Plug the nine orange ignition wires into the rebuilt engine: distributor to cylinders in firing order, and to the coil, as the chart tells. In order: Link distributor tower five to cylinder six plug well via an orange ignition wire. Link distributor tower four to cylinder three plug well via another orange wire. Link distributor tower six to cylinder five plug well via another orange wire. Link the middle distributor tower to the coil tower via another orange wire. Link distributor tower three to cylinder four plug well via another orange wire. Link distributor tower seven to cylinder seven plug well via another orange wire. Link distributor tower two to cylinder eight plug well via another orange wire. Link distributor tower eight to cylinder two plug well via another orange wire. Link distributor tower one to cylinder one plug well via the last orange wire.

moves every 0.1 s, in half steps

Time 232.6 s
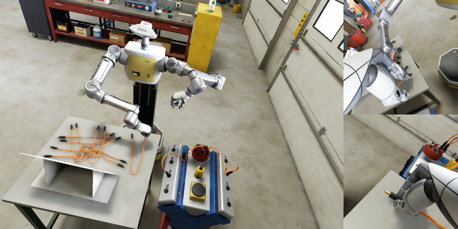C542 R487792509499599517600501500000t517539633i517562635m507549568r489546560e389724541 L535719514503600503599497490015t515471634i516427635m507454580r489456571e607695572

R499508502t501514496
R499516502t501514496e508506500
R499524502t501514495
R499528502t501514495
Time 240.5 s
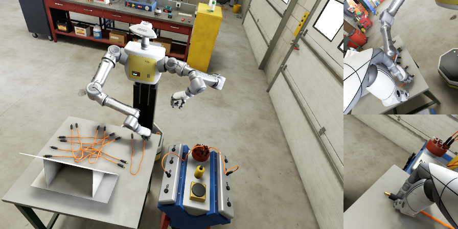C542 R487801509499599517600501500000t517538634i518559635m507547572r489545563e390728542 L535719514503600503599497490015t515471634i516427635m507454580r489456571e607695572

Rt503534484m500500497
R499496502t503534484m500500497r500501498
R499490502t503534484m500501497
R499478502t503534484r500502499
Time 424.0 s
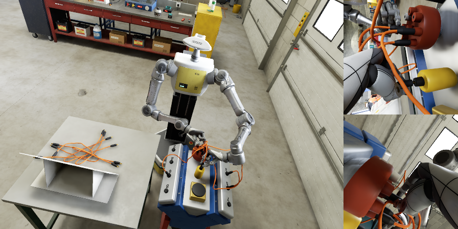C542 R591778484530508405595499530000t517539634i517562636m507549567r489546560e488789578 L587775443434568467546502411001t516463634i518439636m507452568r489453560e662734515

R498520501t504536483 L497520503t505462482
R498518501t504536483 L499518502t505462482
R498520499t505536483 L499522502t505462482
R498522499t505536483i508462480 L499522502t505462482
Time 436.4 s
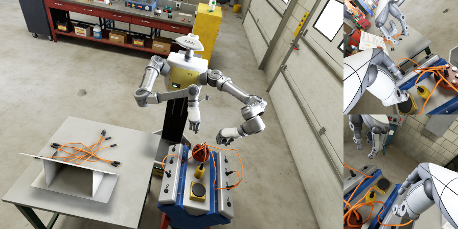C542 R564719465517599501500501400016t515528634i516573636m507547580r489544571e473708515 L602719443503600503598497483016t515472634i516427635m507453580r489456572e656691507

B523443461
B525439458
B526436455
B526434454
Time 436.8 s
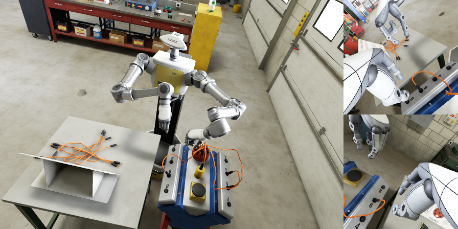C542 R514719460517599499487501401016t515528634i516573636m507547580r489544571e435707521 L549719433503600502595497470016t515472634i516427635m507453580r489456572e616691491

B526433454
B526435455
B525438456
B523442459
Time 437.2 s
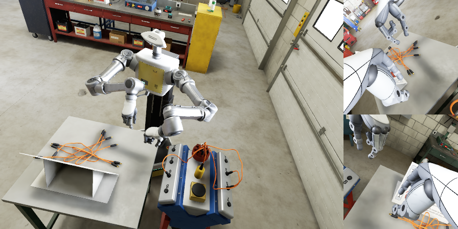C542 R464719462517599497474501403016t515528634i516573636m507547580r489544571e394707532 L496719430504600502591497458016t515472634i516427635m507453580r489456572e570691479

B521447463
B519455468
B516462474
B513471480
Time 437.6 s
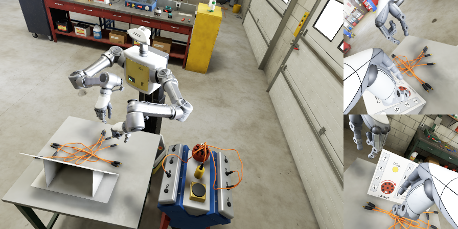C542 R429719467517598495465501406016t515528634i516573636m507547580r489544571e366707544 L457719433504600501586497449016t515472634i516427635m507453580r489456572e536691474

B509480486
B505490492
hold
hold
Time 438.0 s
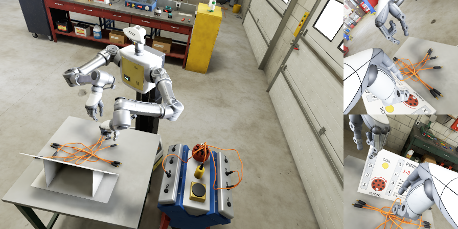C542 R419719469517598495463501407016t515528634i516573636m507547580r489544571e358707547 L446719434504600501585497447016t515472634i516427635m507453580r489456572e526691473

hold
hold
hold
hold
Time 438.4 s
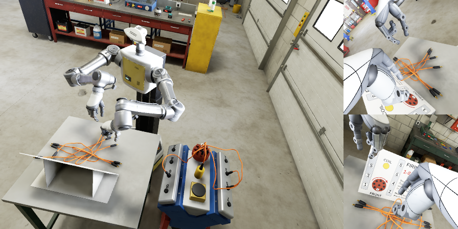C542 R420719469516599495463501407016t515528634i516573636m507547580r489544571e358707547 L447719434504600501585497447016t515472634i516427635m507453580r489456572e526691473

hold
hold
hold
hold
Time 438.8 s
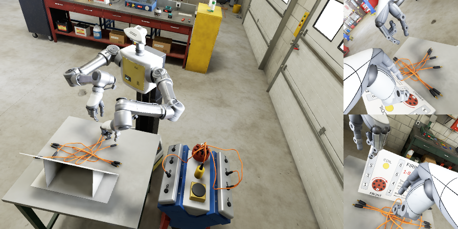C542 R420719469516599495463501407016t515528634i516573636m507547580r489544571e358707547 L447719434504600501585497447016t515472634i516427635m507453580r489456572e526691473

R500512500
R501530496
R505556488
R508576483
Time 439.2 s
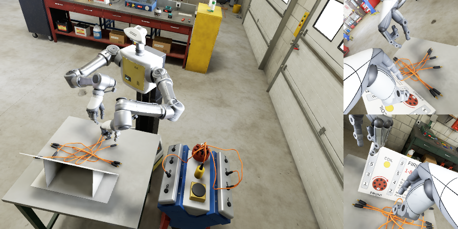C542 R420725467516599495463501407016t515528634i516573636m507547580r489544571e359711547 L447719434504600501585497447016t515472634i516427635m507453580r489456572e526691473

R511592480
R511596479
R511598479e517550504
R511598479e518548506
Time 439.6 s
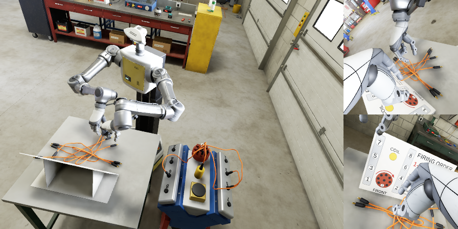C542 R423745462516599495463502407016t515528634i516573636m507547580r489544571e362722548 L447719434504600501585497447016t515472634i516427635m507453580r489456572e526691473

R513598478e524550504
R513600478e528550503
R510600477e528548505
R510598477e530544505
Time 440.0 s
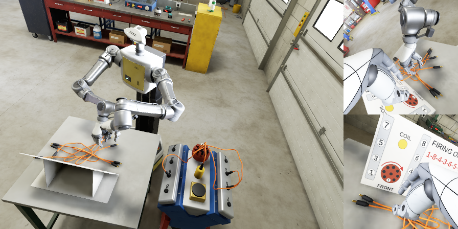C542 R425764458516599496463502407016t515528634i516573636m507547580r489544571e367731549 L447719434504600501585497447016t515472634i516427635m507453580r489456572e526691473

R511594479498502499500e534544504
R510586481e534540504
R507566486e530530503
R504542493e521518501
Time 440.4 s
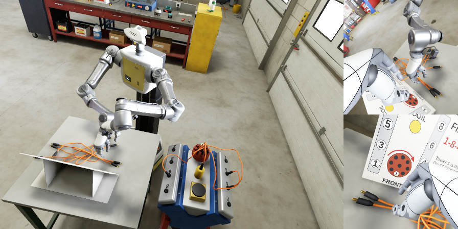C542 R428784452516599495462502407016t515528634i516573636m507547580r489544571e373739550 L447719434504600501585497447016t515472634i516427635m507453580r489456572e526691473

R502520499
hold
R499496502
hold
hold
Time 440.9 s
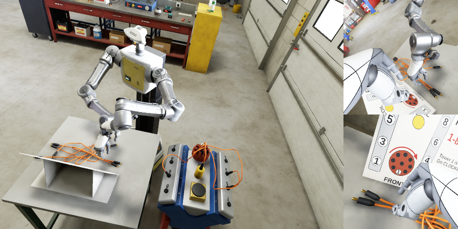C542 R428787452517598494462501408016t515528634i516573636m507547580r489544571e374740550 L447719434504600501585497447016t515472634i516427635m507453580r489456572e526691473

hold
R506502500
R515506496
R529514491
R540520487
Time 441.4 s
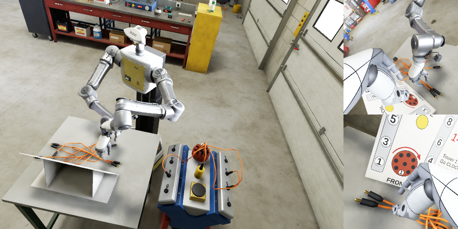C542 R431789450517598495462501408016t515528634i516573636m507547580r489544571e378741549 L447719434504600501585497447016t515472634i516427635m507453580r489456572e526691473

R544526485498500501500e547492482
R544528485e544480478
R534528489e536478480
R525528493e531482484
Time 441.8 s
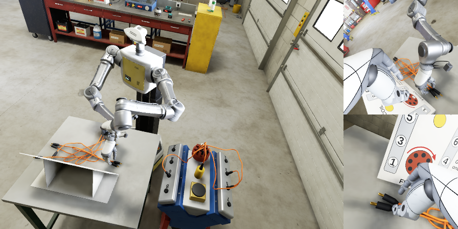C542 R440795447516599494462501407016t515528634i516573636m507547580r489544571e387738545 L447719434504600501585497447016t515472634i516427635m507453580r489456572e526691473

R514526496e522488490
R508522500e517492494
R503516503e511494495
R501514504e507496496
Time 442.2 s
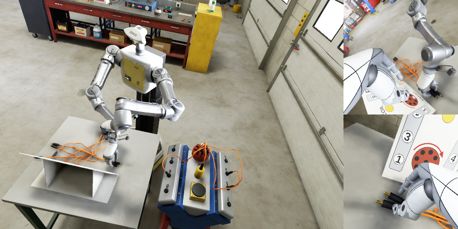C542 R442799446516598494462501407014t515530633i516573636m507547580r489544571e389735544 L447719434504600501585497447016t515472634i516427635m507453580r489456572e526691473

Re507498496
hold
R499510502t499497502
Rt499496502
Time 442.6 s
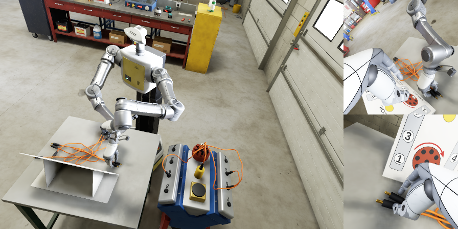C542 R442799446517598494462501407013t515531633i516573636m507547580r489544571e389734543 L447719434504600501585497447016t515472634i516427635m507453580r489456572e526691473

hold
Rt499496501i500496500
Ri500494500
Rt499496500i500494499
